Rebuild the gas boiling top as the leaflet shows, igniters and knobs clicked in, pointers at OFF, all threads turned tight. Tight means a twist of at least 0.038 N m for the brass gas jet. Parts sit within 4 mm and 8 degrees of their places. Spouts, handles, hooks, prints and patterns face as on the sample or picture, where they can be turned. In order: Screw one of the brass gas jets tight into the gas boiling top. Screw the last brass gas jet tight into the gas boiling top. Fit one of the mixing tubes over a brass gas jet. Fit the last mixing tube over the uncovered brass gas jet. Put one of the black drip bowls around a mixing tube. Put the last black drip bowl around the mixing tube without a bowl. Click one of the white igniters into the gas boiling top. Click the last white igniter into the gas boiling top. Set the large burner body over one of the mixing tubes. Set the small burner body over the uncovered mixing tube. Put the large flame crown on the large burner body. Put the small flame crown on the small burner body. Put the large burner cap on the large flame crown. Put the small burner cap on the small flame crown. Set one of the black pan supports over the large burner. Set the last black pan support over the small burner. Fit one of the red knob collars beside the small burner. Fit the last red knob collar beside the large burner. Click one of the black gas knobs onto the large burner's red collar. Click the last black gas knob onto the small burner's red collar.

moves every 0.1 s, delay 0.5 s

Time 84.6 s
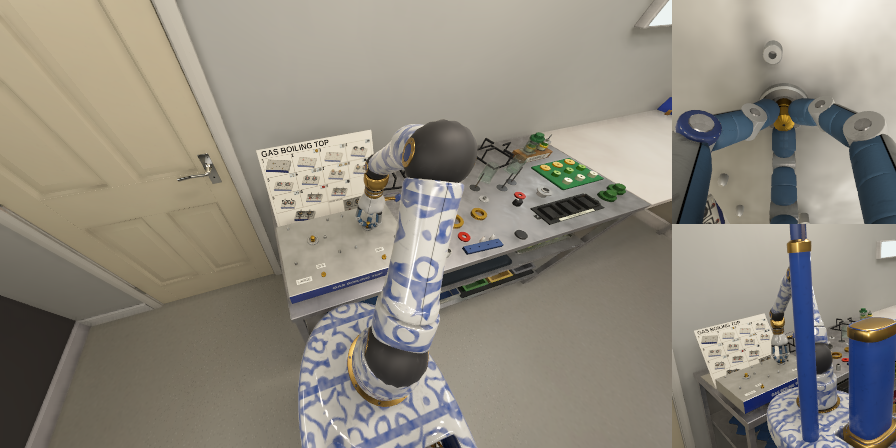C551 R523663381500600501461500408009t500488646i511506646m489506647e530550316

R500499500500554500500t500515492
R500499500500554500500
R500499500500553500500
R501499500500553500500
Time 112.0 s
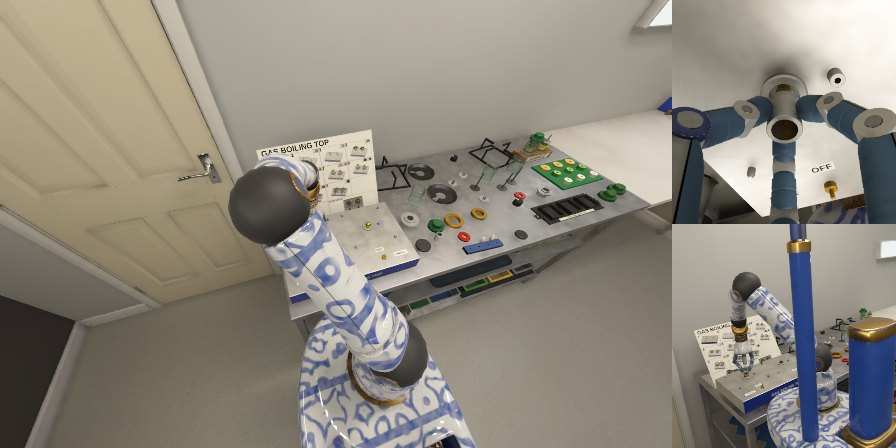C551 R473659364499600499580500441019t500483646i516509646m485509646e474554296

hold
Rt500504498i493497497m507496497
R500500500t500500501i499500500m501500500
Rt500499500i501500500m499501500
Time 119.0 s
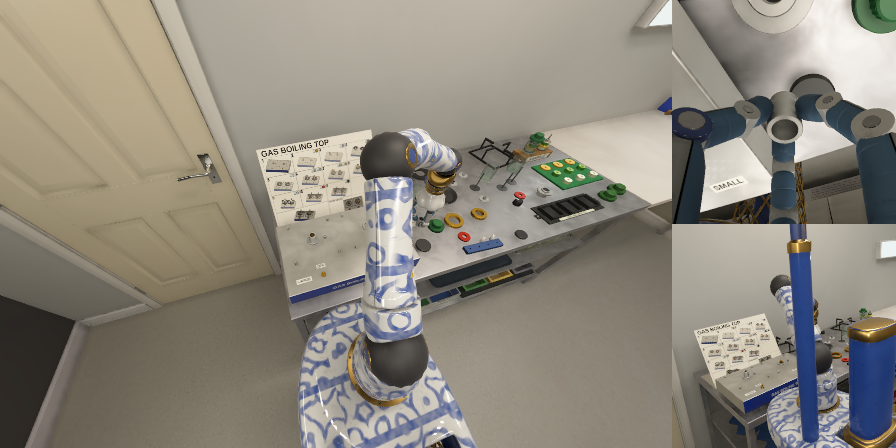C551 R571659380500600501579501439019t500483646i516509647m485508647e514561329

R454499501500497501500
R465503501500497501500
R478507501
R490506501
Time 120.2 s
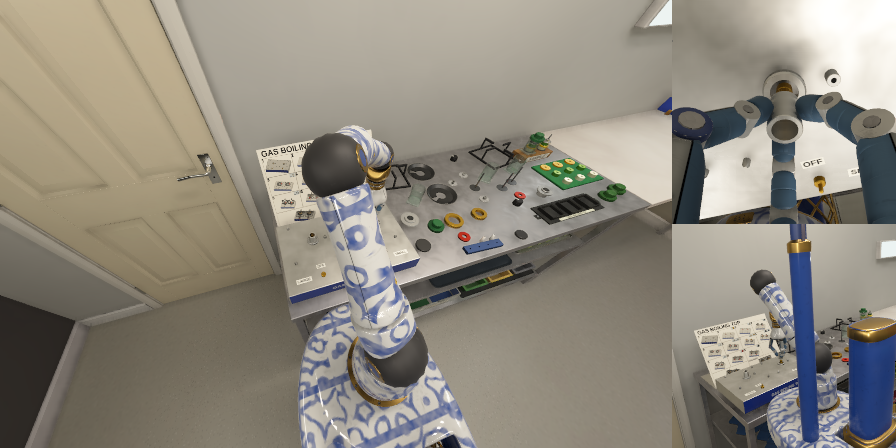C551 R523655381499600501585501448019t500483646i516509647m485508647e493554315

R500512499
R500510500
R501506500
hold
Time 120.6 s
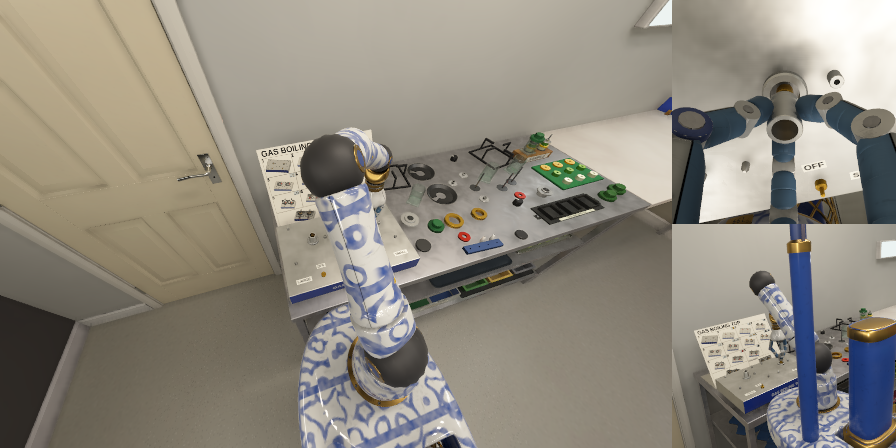C551 R523657381500600500585500448019t500483646i515509647m485508647e493555316

hold
hold
R500500500t500505498i492496497m507497497
R500499500t500499500i499500500m501500500
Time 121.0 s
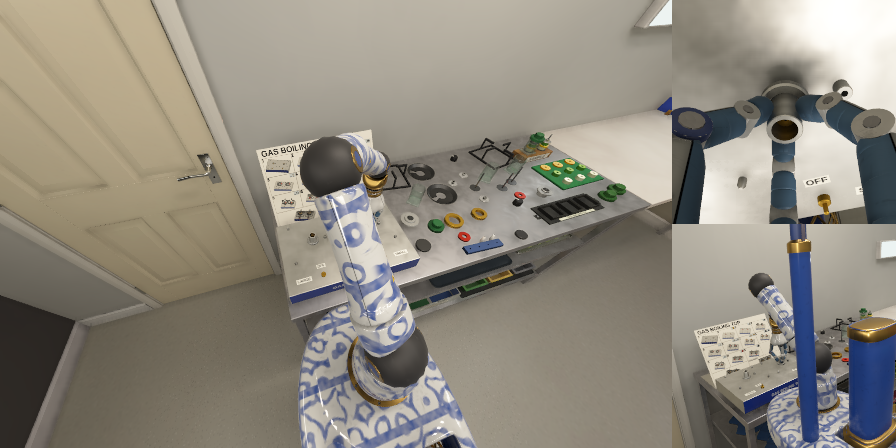C551 R523662380501600500585499448019t500483646i515509647m485508647e492557318

Ri501500500m499500500
Rt500499500i501501500m499501500
Rt500498500i501501500m498501500
R500499500t500497500i502501500
R500491500t500492500i507504499m493504499
R501483502t500487500i511507499m489507499
R508478513t500484500i515508500m485509500
R516477526500499500500t500482500i516509500m484510500
R522483535t500482500i516509500m484509500
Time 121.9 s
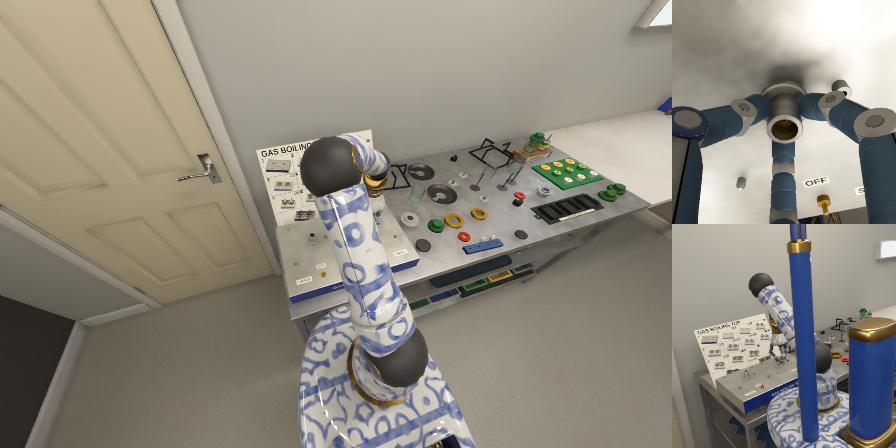C551 R523662380501600500585499448025t500480646i518510647m482510647e492557318

R523491536500499500500t500482500i516509500m484509500
R518497528t500483500i516509500m484509500
R511500518t500483500i516509500m484509500
R505500509t500483500i516509500m484509500
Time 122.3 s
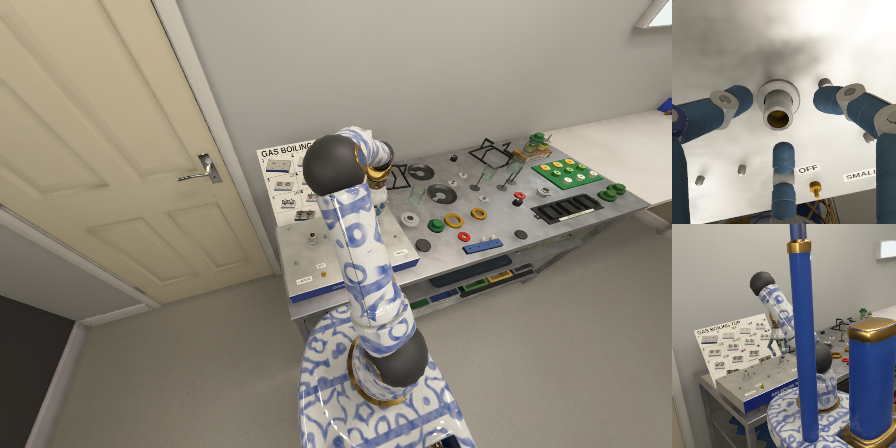C551 R526654385501600500585500448054t500464647i530517647m470517647e494556318

Rt500483500i516509500m484509500
Rt500485499i514508499m486509499
hold
hold
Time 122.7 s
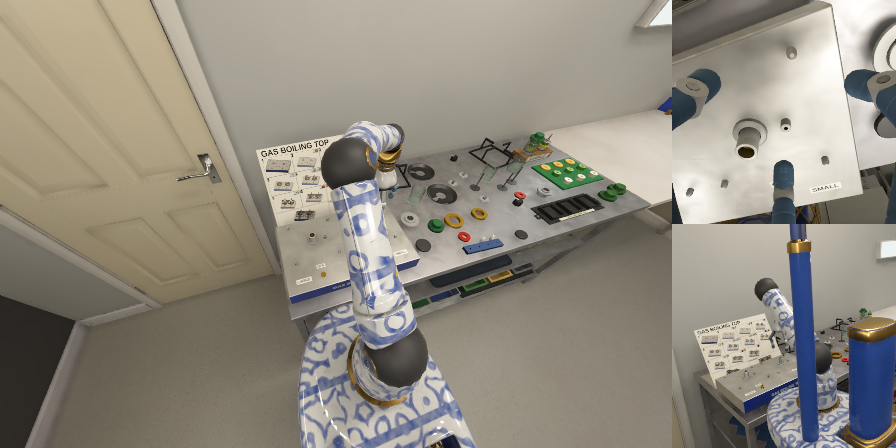C551 R534651398501600500586499449099t500441647i550528647m450528647e499563328

Ri501501500m499500500
hold
B500497500
B500489500
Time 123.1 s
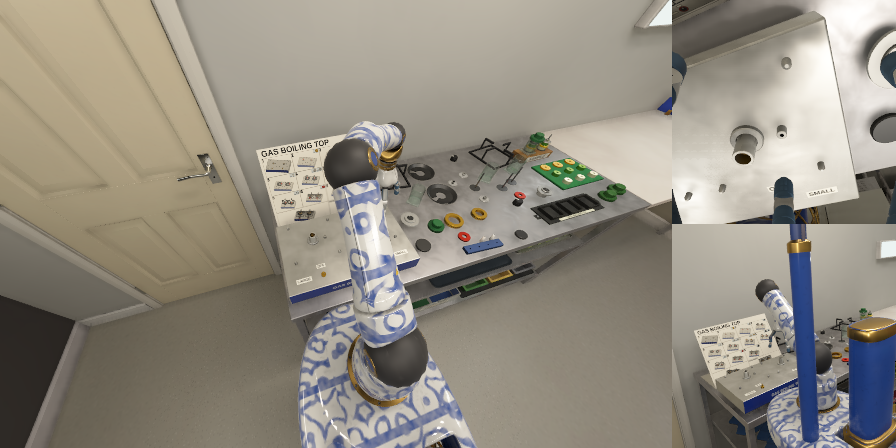C551 R535651400501600500586500449142t500420646i569540647m431540647e501564330

R501500500500500501500 B500480500
B500472500
B500465500
B500458500
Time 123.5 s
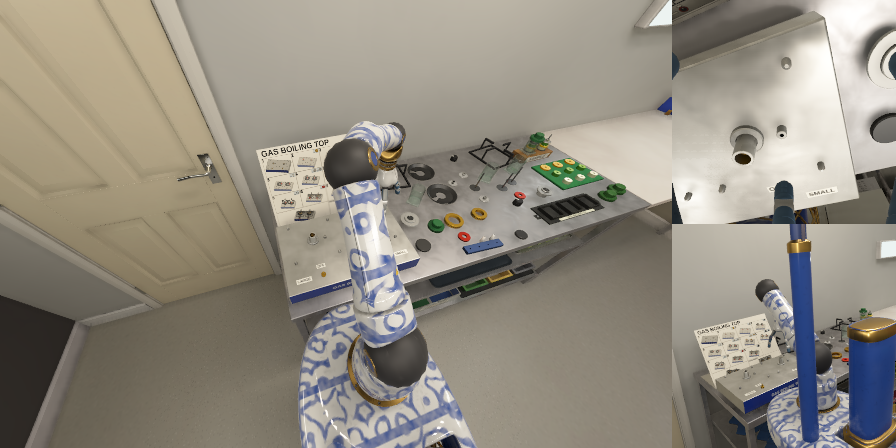C551 R535651399501600500586500449142t500418646i572541646m428541646e501564329

B500453500
B499449500
B499446500
B500445501
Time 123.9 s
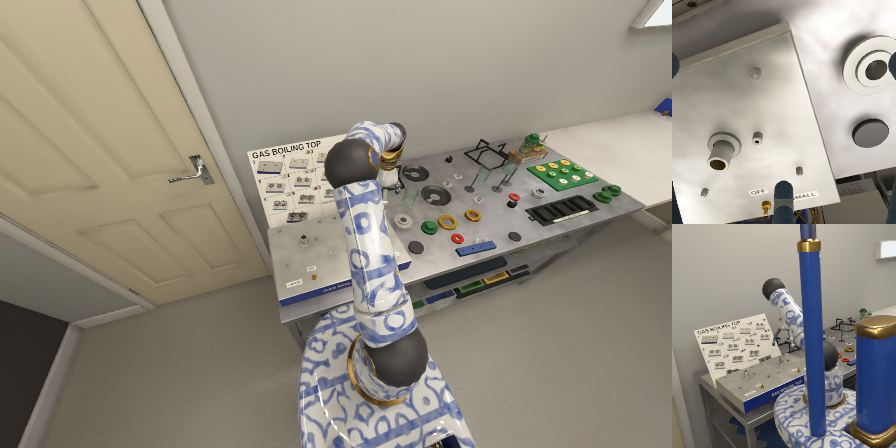C551 R535651399500600500586500449142t500418646i571541646m428541646e499564329

B500446501
B500448500
B500451500
B500455500
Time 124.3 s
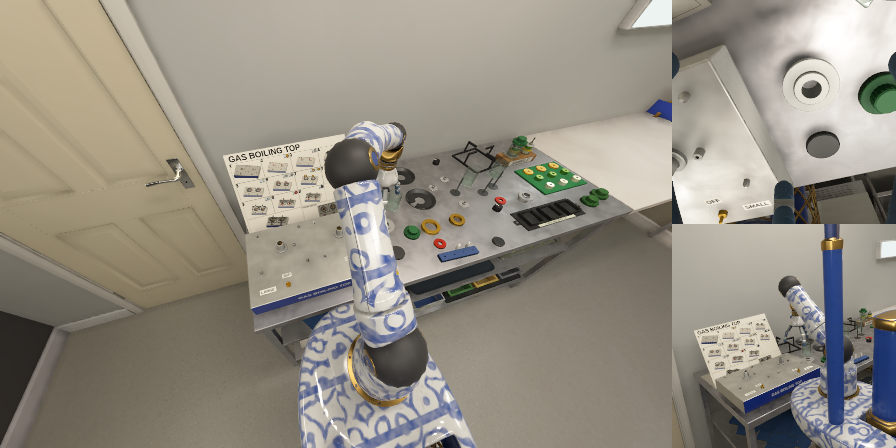C551 R535651399500600500586500449142t500418646i571541646m428541646e498564329

B499461500
B499468500
B500476500
B500484500
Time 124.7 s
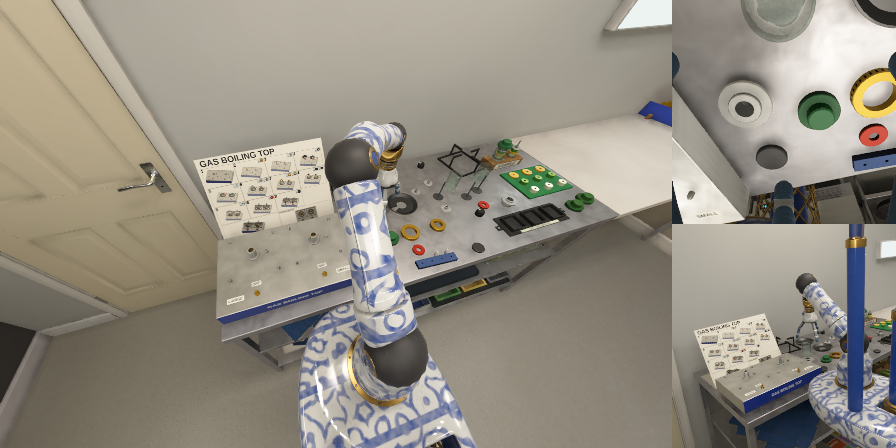C551 R535651399500600500586500449142t500418646i571541646m428541646e501564329

B500492500
hold
hold
hold
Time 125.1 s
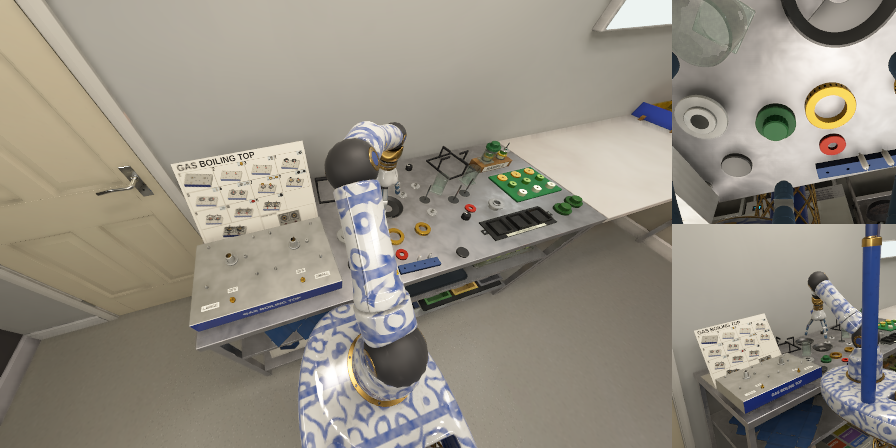C551 R535651399500600500586500449142t500418646i571541646m428541646e499564329

hold
hold
hold
R504502506
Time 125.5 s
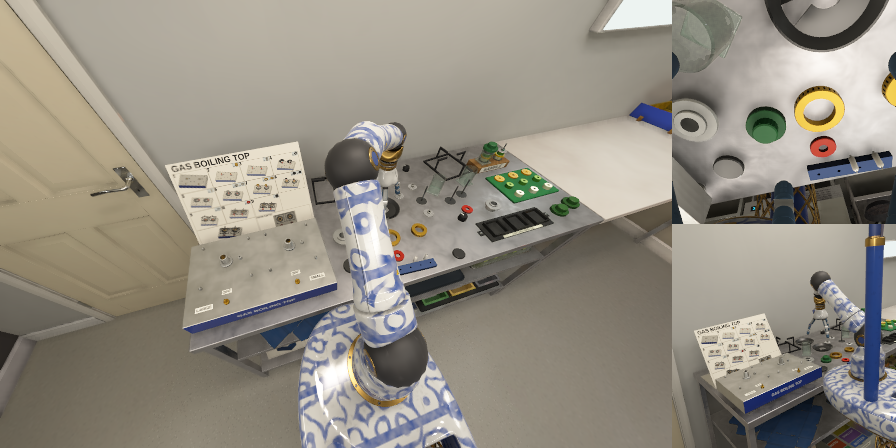C551 R535651399500600500586500449142t500418646i571541646m428541646e501564330

R508506514
R514513523
R518519530
R520526532501499500500
R518533530
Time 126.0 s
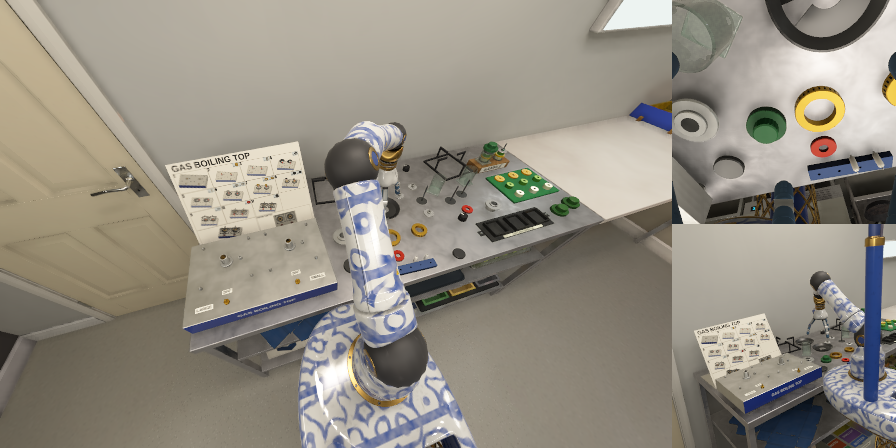C551 R535651399500600500586500449142t500418646i571541646m428541646e501564329

R514537523
R509537515
R505529508
R501519503
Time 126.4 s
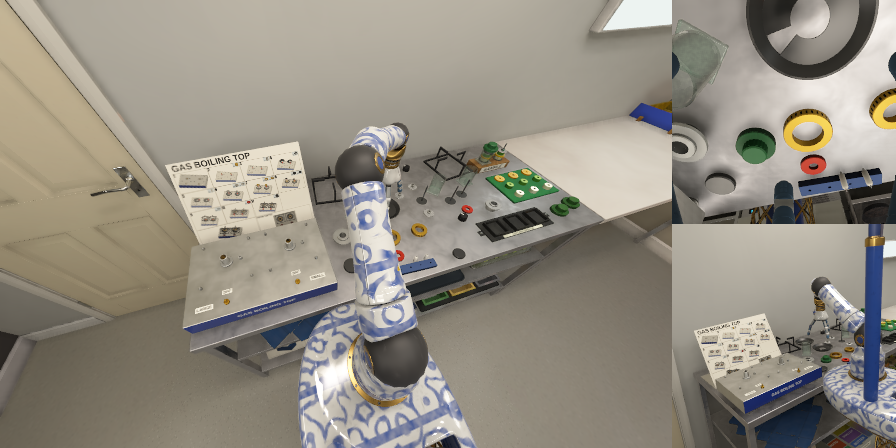C551 R541656409500600500586500449142t500418646i571541646m428541646e507573338

R500509501
R500502500
hold
hold
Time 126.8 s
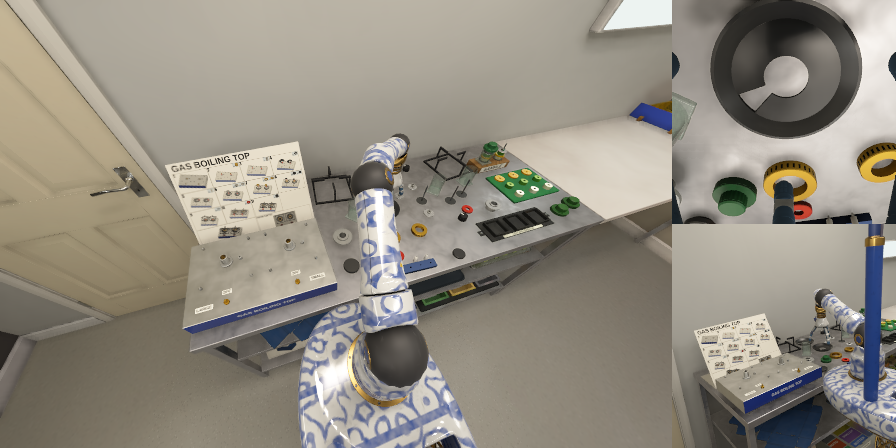C551 R547672419500600500586500449142t500418646i571541646m429541646e515589347

R500506500
R500512500
R500514499499499501500
R500512499
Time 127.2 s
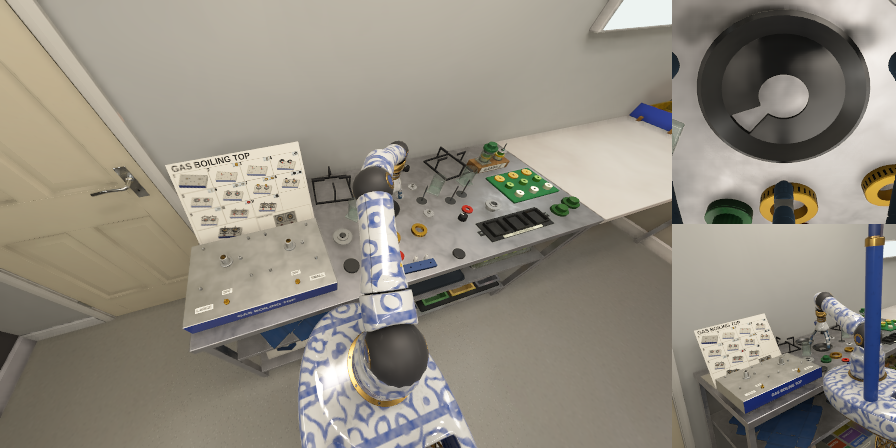C551 R547677420500600501586500449142t500418646i571541646m429541646e516592348

R500507500500500500500
hold
hold
hold
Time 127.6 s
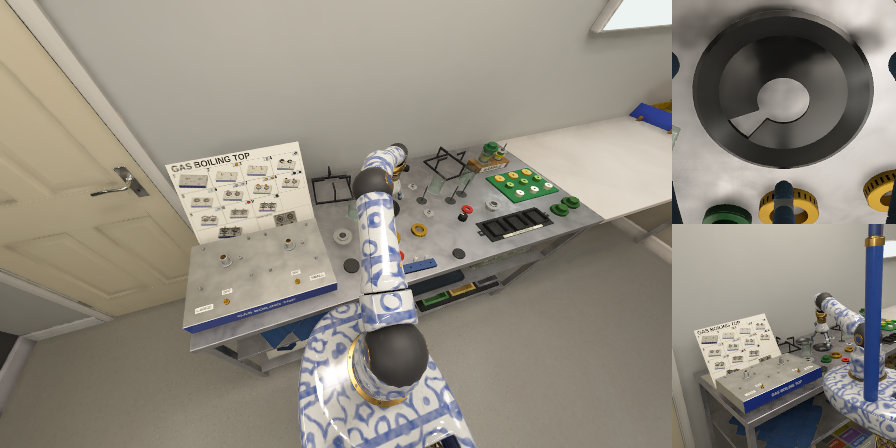C551 R547679420500600501586500449142t500418646i571541646m429541646e516593348

Rt500507500i495497500m504498500
hold
Rt500505500i496498500m505498500
Rt500504500i496498500m504498500
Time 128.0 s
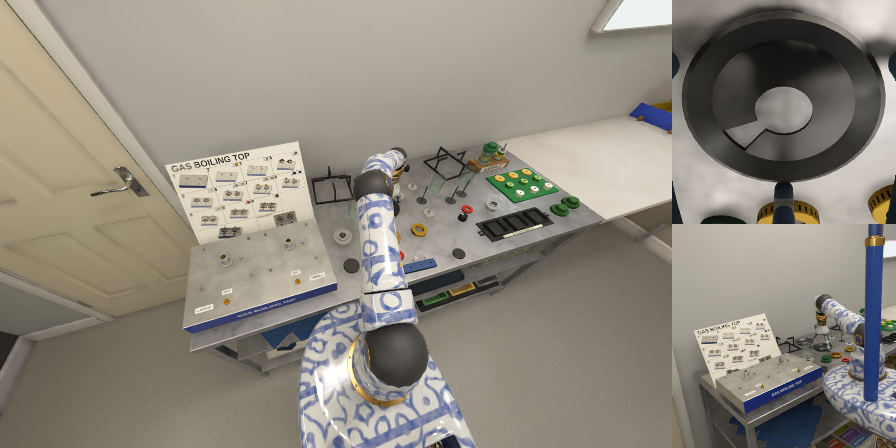C551 R547683420499600500587501450142t500418646i571541646m429541646e516595349

Ri496498500m504497500
Rt500499500i499500500m501499500
Rt500504503i492495503m509495503
Rt500511503i484491504m517491504
Rt500516503i479488504m522488504
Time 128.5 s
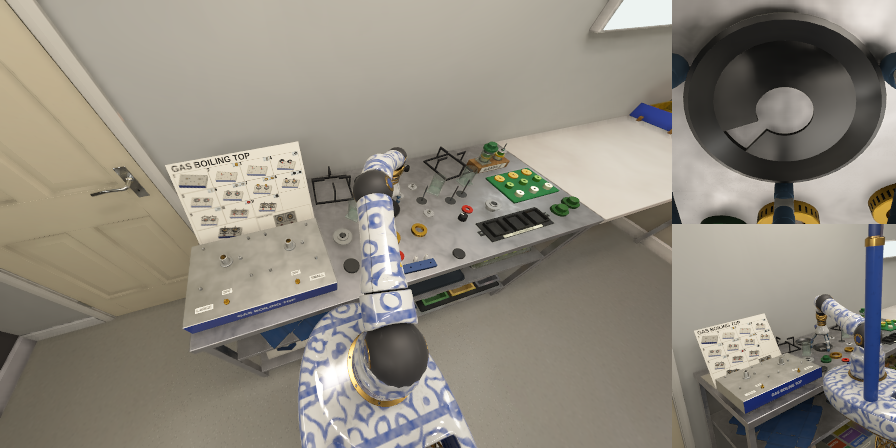C551 R547683420499600500587501450137t500424646i566538647m433539647e516595349

hold
R500495500
R500487500500498500500
R499474499500494500500
R497460498500490500500m520488503
R494454496500486500500
R490453494500483500500
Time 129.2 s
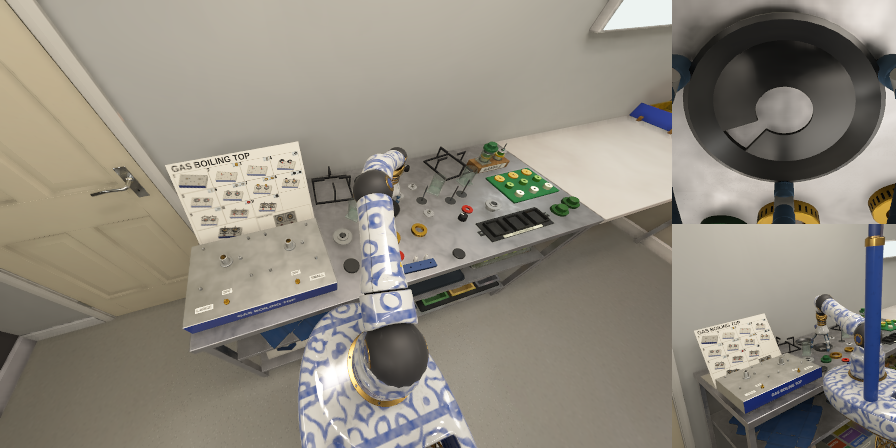C551 R547683420499600500587501450131t500426647i564536647m436537647e517595349

R485455492500482500500e489474487
R481460490499482500500
R478466488499482500500
R475471486500482500500
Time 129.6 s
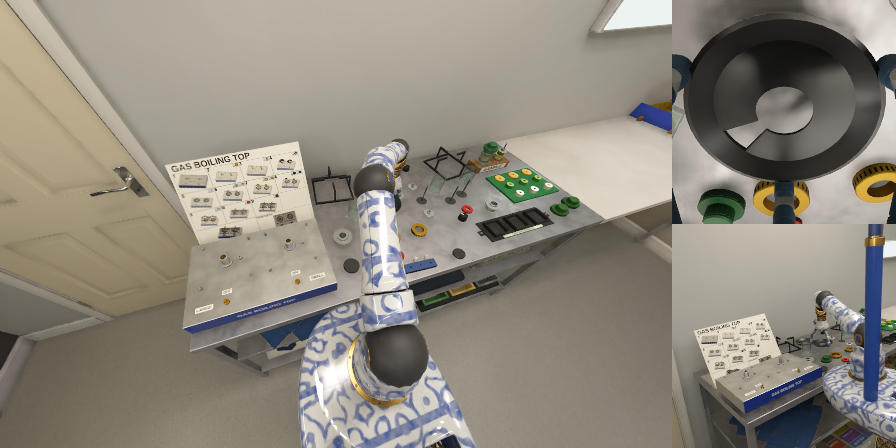C551 R547675419499600500590501456131t500426647i564536647m436537647e516589347

R471474485500482500500
R469478483499482500500
R467483482499483500500
R464487481499483500500
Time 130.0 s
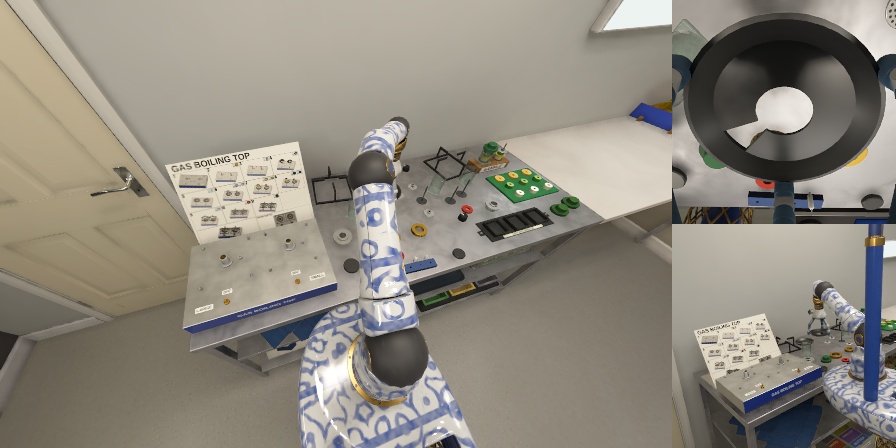C551 R541655417499600501598501480131t500426647i564536647m436537647e512577341

R461490479500482500500
R460493478500482500500
R459495478499482500500
R458498478499482500500
